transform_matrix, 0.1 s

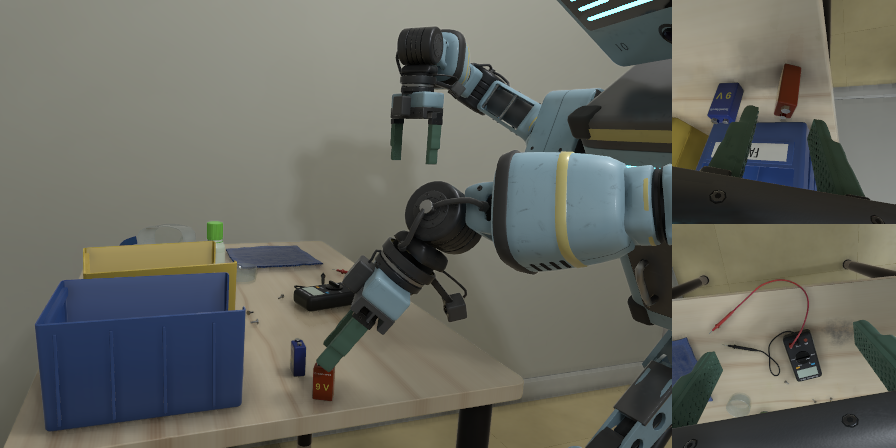R 341 -425 1004, 0 0 -100, 0 100 0, 110. L 672 -97 786, 48 -33 -81, 57 82 0, 43. Camera 945 427 1047, -45 -87 -18, -89 45 4
right matrix: -1.000 0.000 0.000 0.341 0.000 1.000 0.000 -0.425 0.000 0.000 -1.000 1.004; gripper: 0.110
left matrix: -0.668 0.567 0.482 0.672 0.461 0.823 -0.331 -0.097 -0.584 0.001 -0.812 0.786; gripper: 0.043

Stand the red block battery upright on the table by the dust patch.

left matrix: -0.660 0.581 0.476 0.685 0.472 0.814 -0.338 -0.105 -0.584 0.002 -0.812 0.757
